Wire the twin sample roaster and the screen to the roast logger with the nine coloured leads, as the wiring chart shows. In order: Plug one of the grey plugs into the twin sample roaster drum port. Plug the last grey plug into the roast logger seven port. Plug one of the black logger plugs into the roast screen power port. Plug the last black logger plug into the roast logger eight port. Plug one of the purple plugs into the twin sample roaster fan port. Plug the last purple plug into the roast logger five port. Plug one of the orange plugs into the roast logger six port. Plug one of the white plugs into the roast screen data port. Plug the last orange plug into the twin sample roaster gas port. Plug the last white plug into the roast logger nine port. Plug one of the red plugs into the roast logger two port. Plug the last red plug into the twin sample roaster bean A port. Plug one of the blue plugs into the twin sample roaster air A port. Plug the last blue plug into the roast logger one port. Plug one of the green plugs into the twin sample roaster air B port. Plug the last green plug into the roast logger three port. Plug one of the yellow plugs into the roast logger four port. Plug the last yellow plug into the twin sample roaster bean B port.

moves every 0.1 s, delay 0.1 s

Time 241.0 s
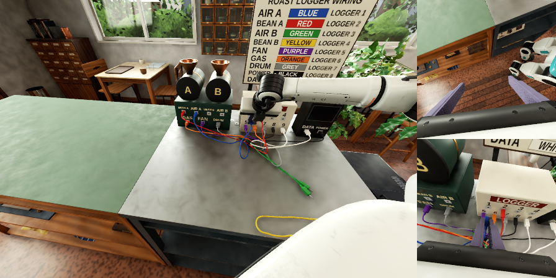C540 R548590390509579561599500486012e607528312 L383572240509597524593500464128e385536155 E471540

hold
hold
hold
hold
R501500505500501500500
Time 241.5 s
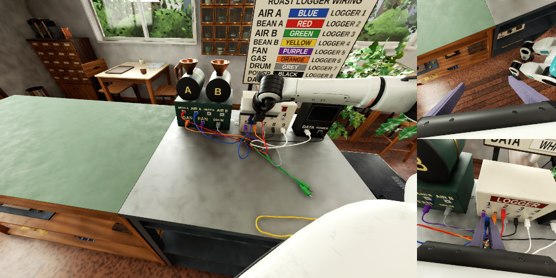C540 R548590390508579561599500486012e607528312 L383572240510597524593500464128e385536155 E471540

R502500509500502500500
R502500509
R501499507
R501499506
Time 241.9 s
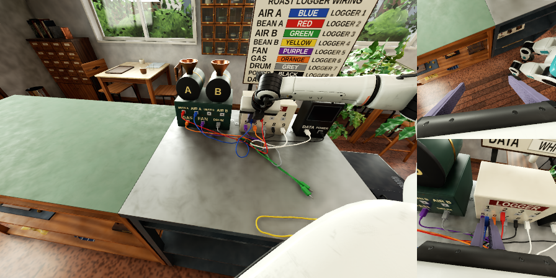C540 R548590393510579561599500484012e606527313 L383572240510597524593500464128e385536155 E471540

R501500506
R501500506
R500500505
hold
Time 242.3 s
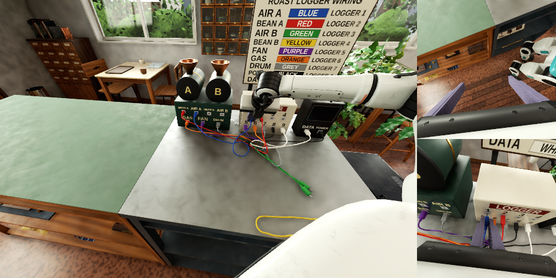C540 R549590396509579560599500485012e605527314 L383572240510597524593500464128e385536155 E471540

hold
R502501507502500500500
R502502511504500500500
R502502512
